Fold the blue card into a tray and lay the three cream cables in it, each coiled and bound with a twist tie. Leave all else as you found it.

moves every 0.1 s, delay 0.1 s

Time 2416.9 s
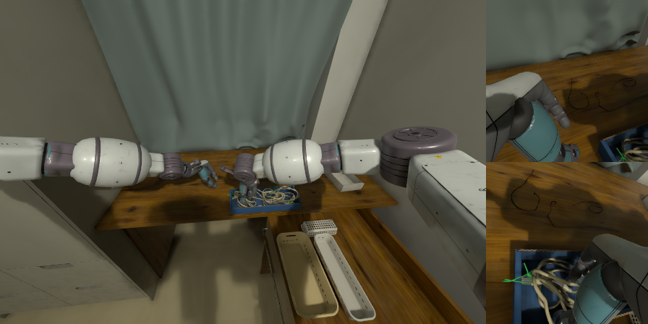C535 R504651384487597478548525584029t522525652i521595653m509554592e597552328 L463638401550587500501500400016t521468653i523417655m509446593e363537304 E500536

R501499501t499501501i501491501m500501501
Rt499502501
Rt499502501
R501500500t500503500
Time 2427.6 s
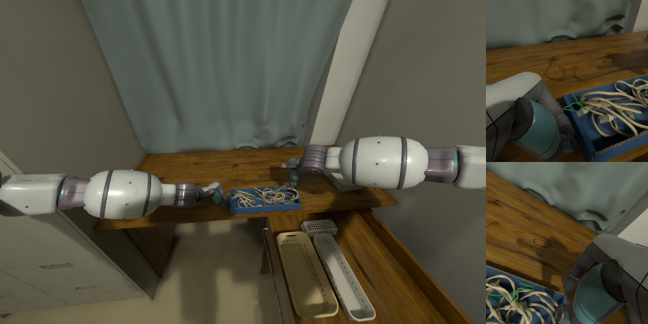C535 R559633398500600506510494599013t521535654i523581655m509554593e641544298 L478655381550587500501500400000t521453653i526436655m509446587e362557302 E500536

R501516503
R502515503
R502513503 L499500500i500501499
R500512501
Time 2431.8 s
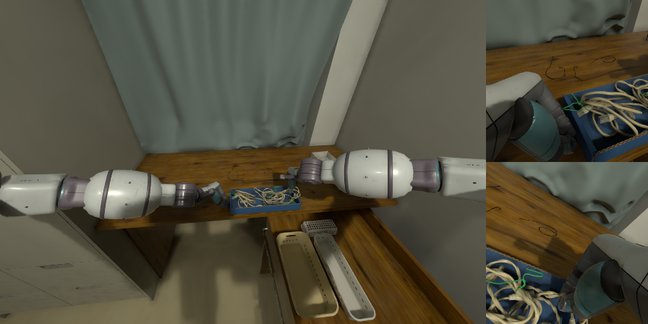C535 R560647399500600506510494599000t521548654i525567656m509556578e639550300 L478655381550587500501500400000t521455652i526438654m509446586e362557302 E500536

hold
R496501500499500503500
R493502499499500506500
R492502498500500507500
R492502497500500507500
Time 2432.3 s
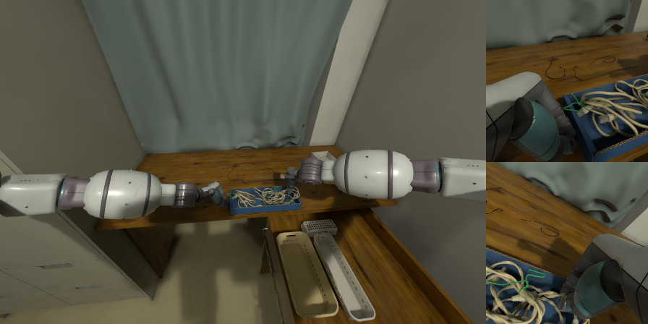C535 R559647399498600505510495599000t521548654i525567656m509556578e639551299 L478655381550587500501500400000t521455652i526438654m509446586e362557302 E500536

R492503497499499507500
R493504498499500508500
R493504498499500508500 Lt500497499
R494505498500500507500
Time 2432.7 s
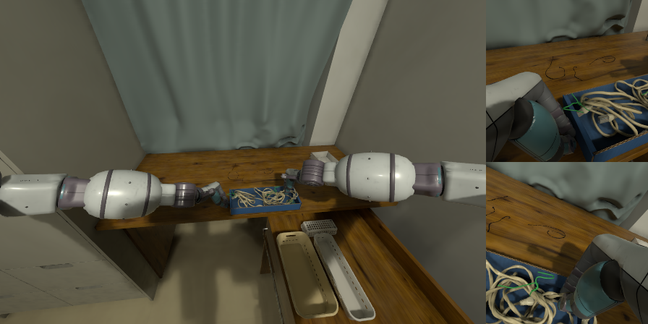C535 R555648398486599504510497599000t521548654i525567656m509556578e641553298 L478655381550587500501500400000t521455652i526438654m509446586e362557302 E500536

R495505498500500507500
R495507498499500508500
R496507498499500508500
R497507499500500507500
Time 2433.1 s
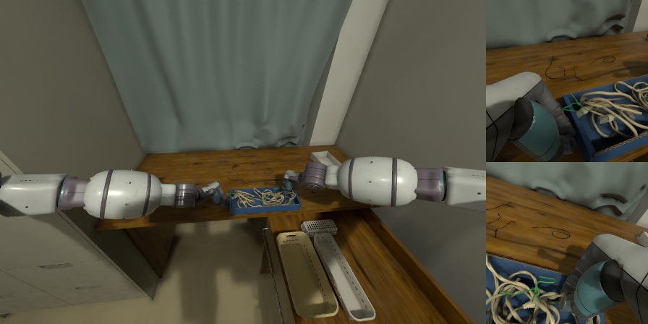C535 R552650397476597503510499599000t521549654i525567656m509556578e642555296 L478655381550587500501500400000t521455652i526438654m509446586e362557302 E500536

R499507499500500507500
R499508499499500507500
R499508499499500508500
R498508499500500507500
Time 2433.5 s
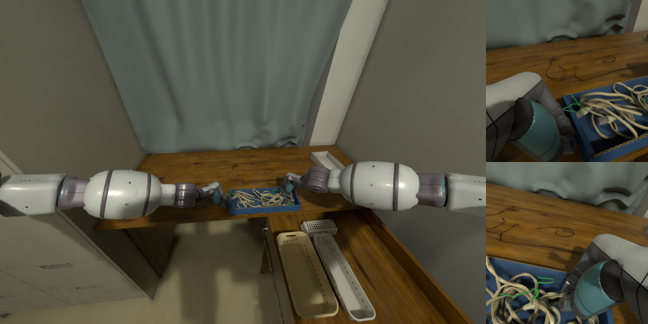C535 R551653396467594503510501599000t521549654i525567656m509556578e643558294 L478655381550587500501500400000t521455652i526439654m509446586e362557302 E500536

R499505499500500504500
hold
hold
hold
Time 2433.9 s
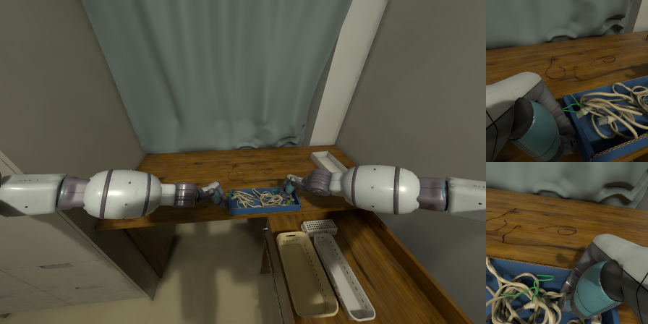C535 R550655396460592502510502599000t521549654i525567656m509556578e644560293 L478655381550587500501500400000t521455652i526439654m509446586e362557302 E500536

hold
hold
hold
Rt501515495i502486495m500499501
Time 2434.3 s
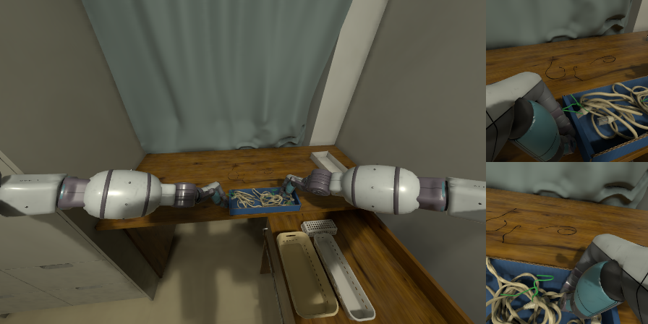C535 R550655396460592502510502599000t521549654i525567656m509556578e644560293 L478655381550587500501500400000t521455652i526439654m509446586e362557302 E500536

Rt501503497i501498498m500499506
Rt500489499i498512500m500498512
Rt500484499i498517499m500500510
Rt501483500i498516499
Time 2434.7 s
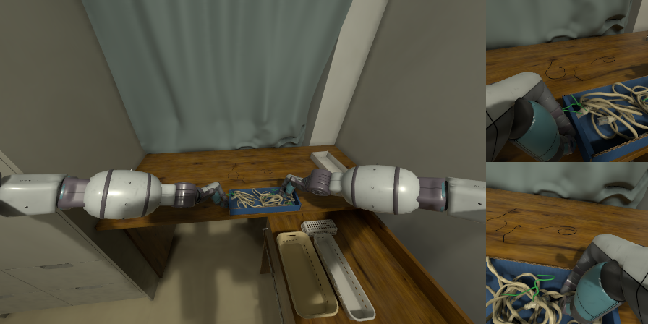C535 R550655396460592502510502599000t521544653i524573655m509554586e644560293 L478655381550587500501500400000t521455652i526439654m509446586e362557302 E500536

Rt501491500i499512499m500500504
Rt500497500m499500505
Ri499505500
Rm499501504
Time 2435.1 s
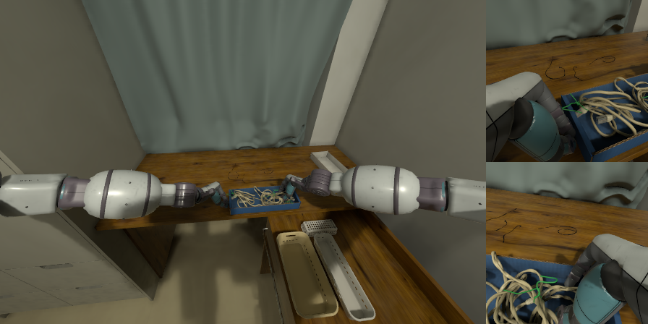C535 R550655396460592502510502599018t522532653i523586654m508554593e644560293 L478655381550587500501500400000t521455652i526439654m509446586e362557302 E500536

Ri499501500m500500501 Lt500498499i500496500
Rm500500499
Ri499499501
Ri500498501m500500498 Lt500497499
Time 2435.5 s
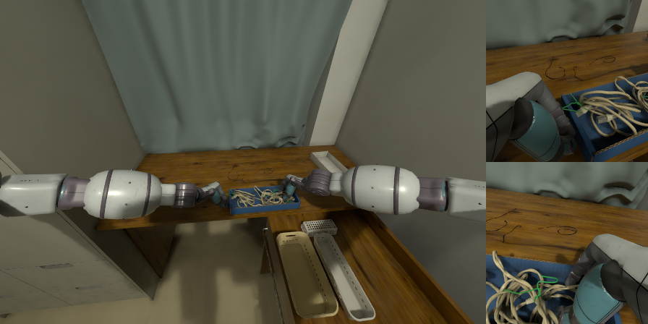C535 R550655396460592502510502599018t521532653i522587654m508555595e644560293 L478655381550587500501500400000t521455652i527439654m509446586e362557302 E500536

hold
Ri500496500
Rt500500501
Ri500496500
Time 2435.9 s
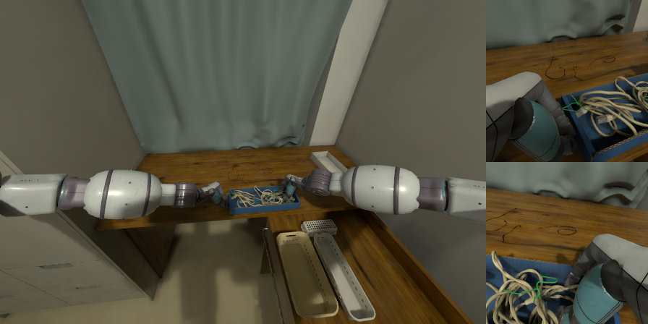C535 R550655396460592502510502599018t521532653i522586655m508555593e644560293 L478655381550587500501500400000t521455652i527439654m509446586e362557302 E500536

R501500500
Ri500497499
hold
R501497500t500500499
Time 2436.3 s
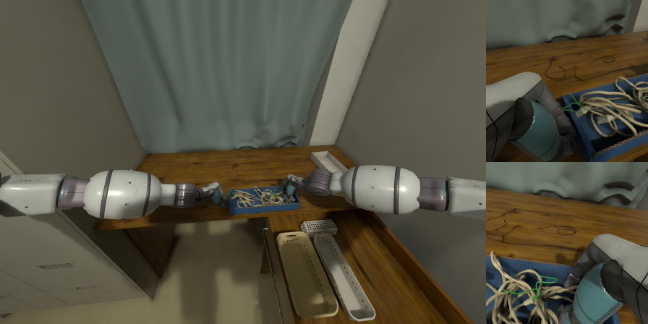C535 R550655396460592502510502599016t521533654i523583655m508555593e644560293 L478655381550587500501500400000t521455652i527439654m509446586e362557302 E500536

R502493500e502492499
R504489500
R504488500
R504489500
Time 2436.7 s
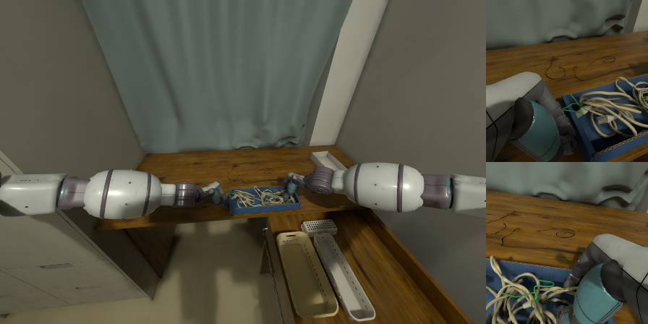C535 R552652396460592502510502599015t521533653i523582654m508555593e645558293 L478655381550587500501500400000t521455652i527439654m509446586e362557302 E500536

R505488500i500501500
R505488500 Li500497500
R505489500
R505488501499500500500
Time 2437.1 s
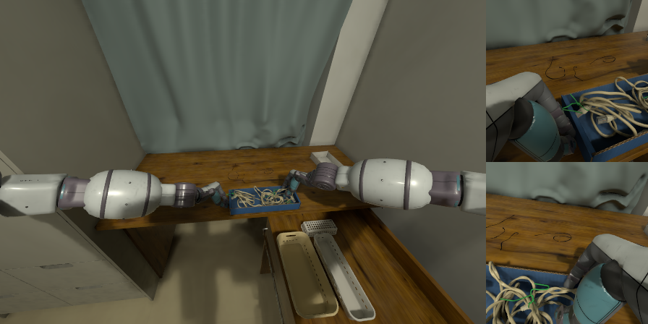C535 R553647396460592502510502599016t521533653i523583654m508555593e646555291 L478655381550587500501500400000t521455652i527439654m509446586e362557302 E500536

R506487501498501499500 Lt500496500
R507486501497503497500
R508485501496504496500
R509484502495505495500
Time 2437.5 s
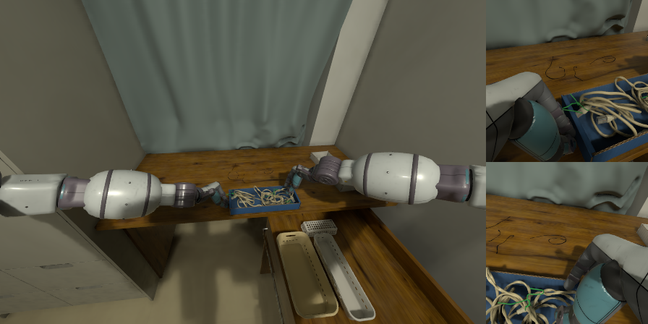C535 R556641396463593500513505599016t521533653i523583654m508555593e647552290 L478655381550587500501500400000t521455653i527439654m509446586e362557302 E500536

R510484502493507494500e495482507 Lt500497499
R511483502492508492500
R512481502490509491500
R513481502489510490500
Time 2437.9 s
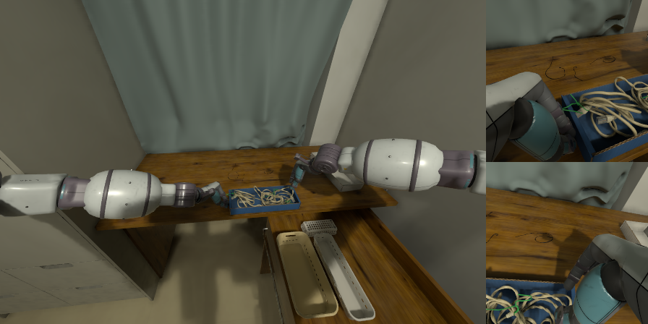C535 R560636397469595496522512597016t521533653i523583654m508555593e646545292 L478655381550587501501500400000t521455653i527439654m509446586e362557302 E500536

R514480503489510489500
R513480503489510489500
R514480504488511489500
R511485503490509491500 Li500496501
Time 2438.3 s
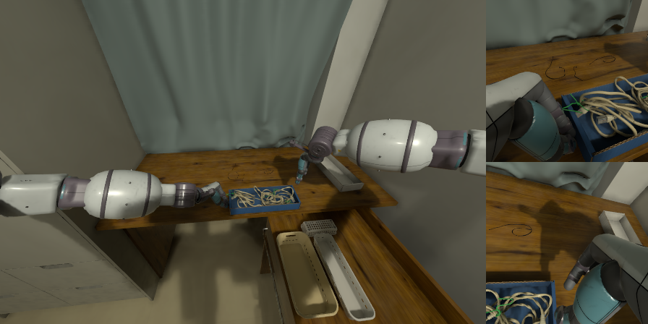C535 R567627397482597483541523588016t521533653i523583654m508555593e641538298 L478655381550587500501500400000t521455653i527439654m509446586e362557302 E500536

R505492502
hold
R501499500500500499500
hold
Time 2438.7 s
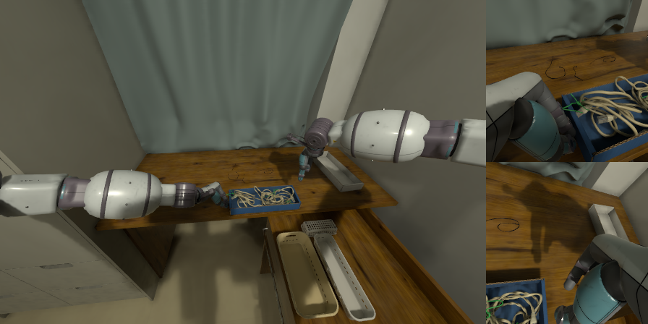C535 R569624398486596477547526584016t521533653i523583654m508555593e637535301 L478655381550587500501500400000t521454653i527438654m509446586e362558302 E500536

R500500500
hold
R496501500t500501500i500499500
R483502499502501498500i500499500
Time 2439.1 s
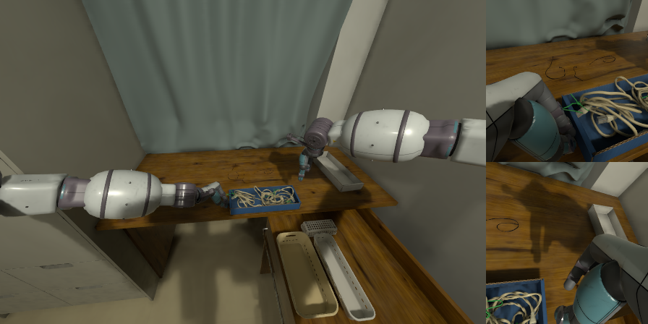C535 R570623398487597478548526584016t521533653i523583654m508555593e637534302 L478655381550587500501500400000t521454653i527438654m509446586e362557302 E500536

R469504499504502497500t500506499i500495499m500500498 Li499497500
R460505499504502497500t500502500i500499500m501500500e479498519
R459505500504502498500t500503500i500498500e476497520
R461504500504502497500t501507499i501494499m500500497e475498520
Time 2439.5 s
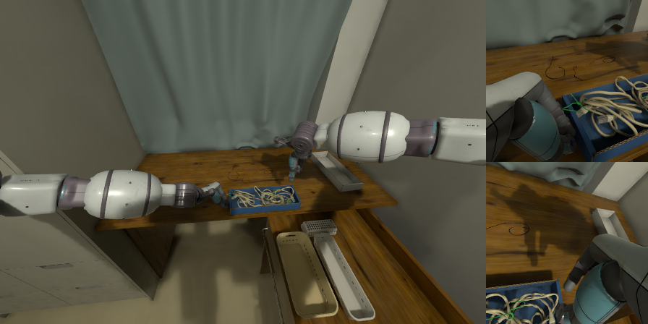C535 R559625398489598482550521584011t521536652i523580654m508555592e631534307 L478655381550587500501500400000t520454653i527438654m509446586e362557302 E500536

R462504499504503497500t500499500i500501500m500500501e474500520
R461506498504503498500t500504499i500497499m500500499e473501520
R461505499504502498500t499495501i499504501m500500502
R461505500504502497500
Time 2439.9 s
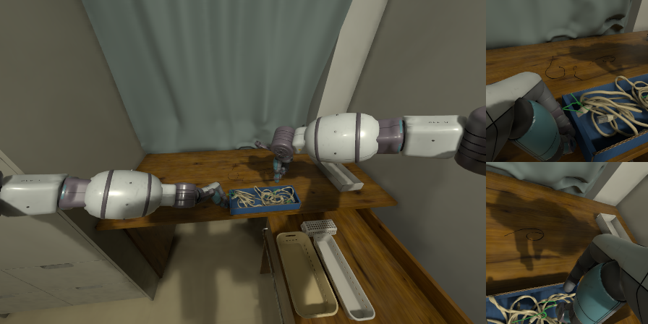C535 R541627398493599489554514583007t522539652i523578654m509555592e620534315 L478655381550587500501500400000t520454653i526438654m509446586e362558302 E500536

R462506500504502497500
R466507500504502498500
R471509499503502498500
R478513499502501499500
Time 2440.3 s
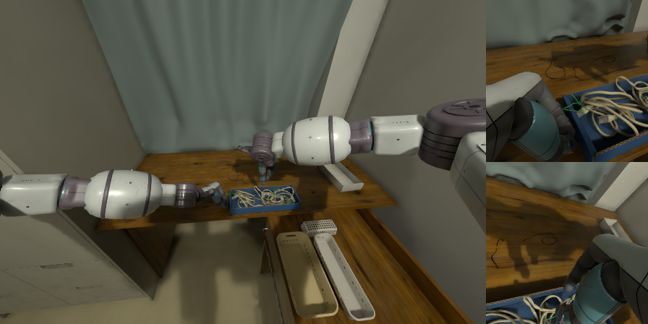C535 R527629398496600494557508582012t521535653i523581655m509555592e608535323 L478655381550587500501500400000t520454653i526438654m509446586e362558302 E500536

R484515499
R490516499501500500500
R493516499
R495517500
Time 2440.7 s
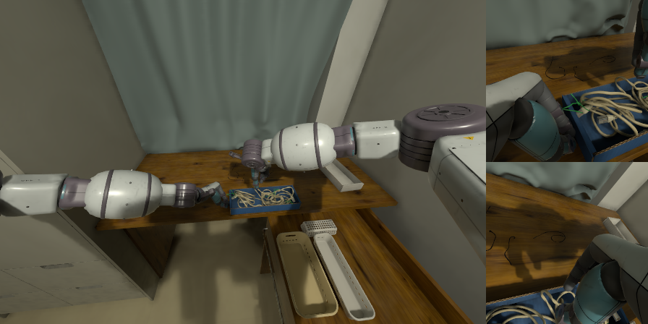C535 R520635398497600496558505582012t521535653i523581655m509555592e601539327 L478655381550587500501500400000t520454653i526438654m509446586e362558302 E500536

R497515500
R498513500
R499511500
R500511499
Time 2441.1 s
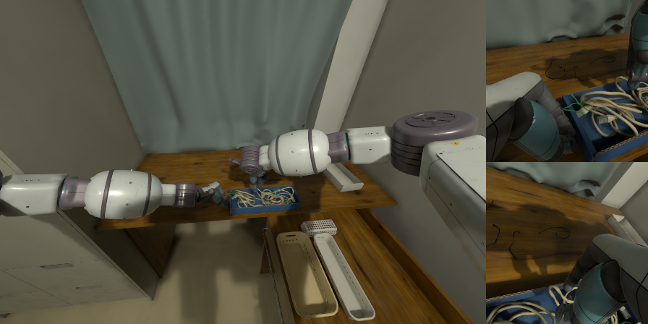C535 R518642398497600496558505582012t521535653i523581655m509555592e599543328 L478655381550587500501500400000t520454653i526438654m509446586e362558302 E500536

R500510500 Li500497500
R500510500
R500510500
R500511500
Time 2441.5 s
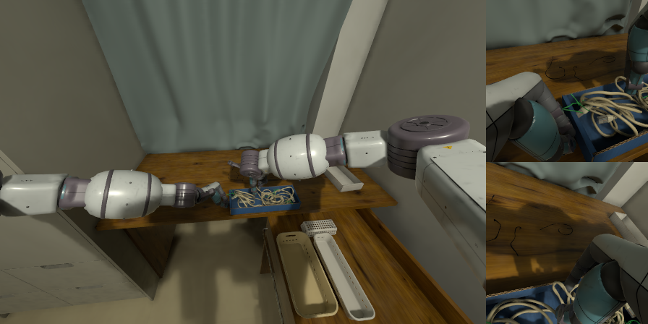C535 R518646398497600496558505582012t521535653i523581655m509555592e598545328 L478655381550587500501500400000t520454653i527438654m509446586e362558302 E500536

R500510500e497502502 Lt500498499
hold
hold
hold
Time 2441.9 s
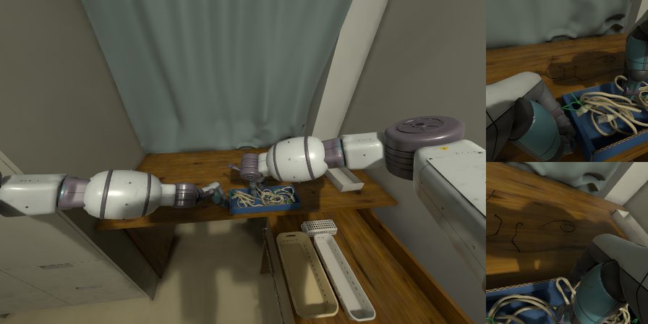C535 R518649397497600496558505582012t521535653i523581655m509555592e597546328 L478655381550587500501500400000t520455652i527438654m509446586e362557302 E500536

hold
Rt500502500i500499500
Rt500505500i500496500
hold
Rt500505500i500496500
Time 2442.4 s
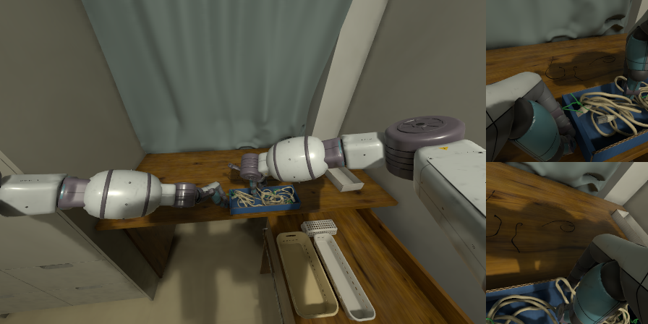C535 R518649398497600496558505582009t521538653i523579655m509555592e597546328 L478655381550587500501500400000t520455652i527438654m509446586e362557302 E500536

Rt500504500i500496500
Rt500504500i500496500
Rt500504500i500495500
Rt500504500i500495500
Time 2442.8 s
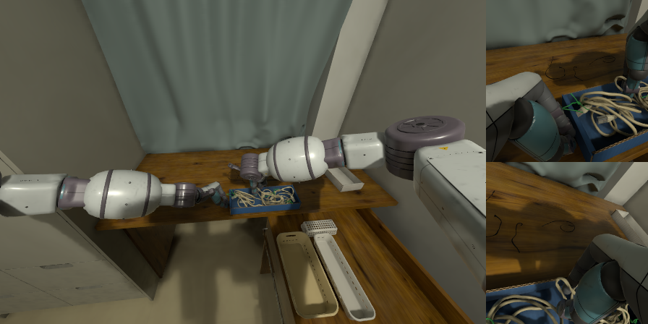C535 R518649398497600496558505582001t521543653i524574655m509555592e597546328 L478655381550587500501500400000t520455652i527438654m509446586e362557302 E500536

Rt500504500i501495500
Rt500504500i501495500
Rt500504500i501495500
Rt500504500i500495500
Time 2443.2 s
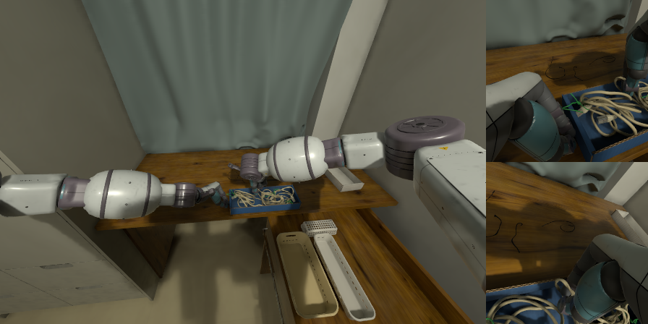C535 R518649398497600496558505582000t521547653i525569655m509555592e597546328 L478655381550587500501500400000t520455652i527438654m509446586e362557302 E500536

Rt500504500i501495499
Rt500505500i501494499
Rt500506500
Rt500504499i500498500
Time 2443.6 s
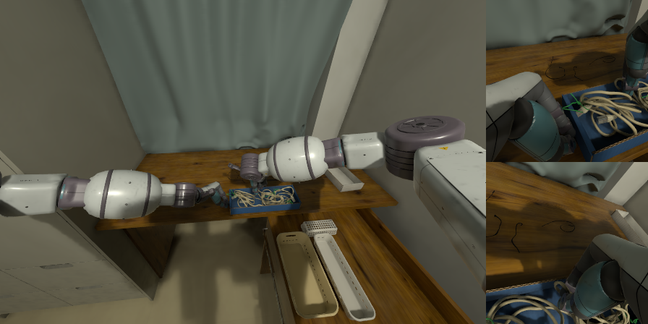C535 R518649398497600496558505582000t521549654i525566655m509555592e597546328 L478655381550587500501500400000t520455652i527438654m509446586e362557302 E500536

Rt501509497i501492498m500500499
Rt501514495i502486495m500499496
Rt502517494i503483494
Rm500500496 Lt501497499
Rm500500496
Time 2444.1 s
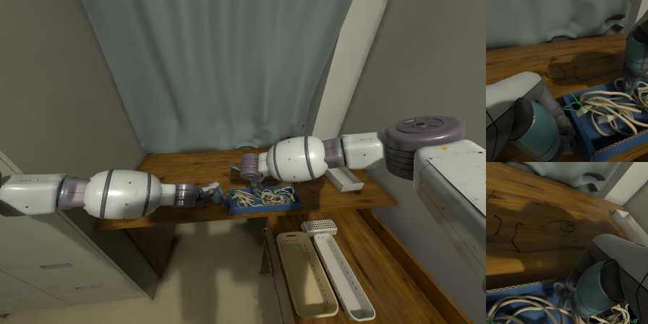C535 R518649398497600496558505582000t521551654i525565655m509554589e597546328 L478655381550587500501500400000t520455652i527438654m509446586e362557302 E500536

Rm500500496
Rm500500496
Rm500500496
Rm500500496
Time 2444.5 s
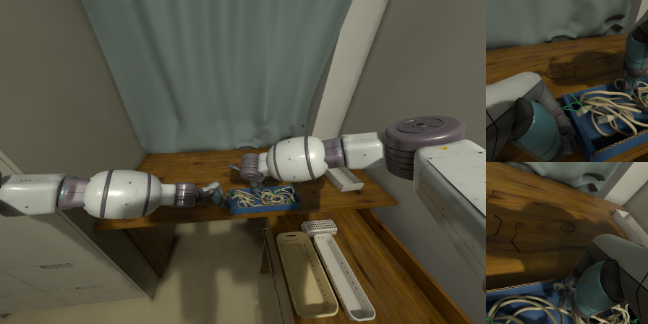C535 R518649398497600496558505582000t521551654i526565655m509554585e597546328 L478655381550587500501500400000t521455652i527438654m509446586e362557302 E500536

Rm500500496
Rm500501497 Lt500497499
hold
Rm500502499
